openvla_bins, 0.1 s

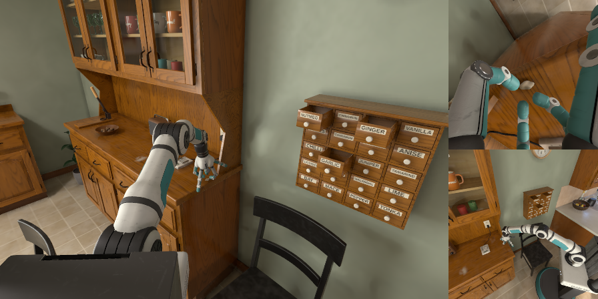R -88 149 1310, 13 82 56, -78 -26 57, 29, tips 0 -23 132, 113 -37 129, 13 18 133, -14 18 132, -113 -36 129. Camera 709, 0 -91 -42

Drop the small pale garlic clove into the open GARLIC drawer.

126 129 131 128 128 128 44 128 128 128 128 128 128 128 128 128 128 129 128 128 128 128
